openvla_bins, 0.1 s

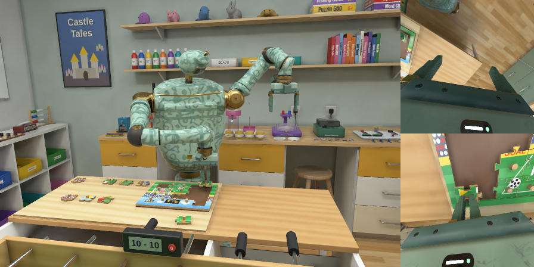R 25 210 1364, 3 98 21, -100 1 9, 11. L 390 -116 1417, 2 98 21, 99 -5 14, 110. Base. Camera 555, -2 -98 -21

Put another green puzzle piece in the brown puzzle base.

128 132 129 128 128 128 1 128 128 128 128 128 128 255 128 128 128
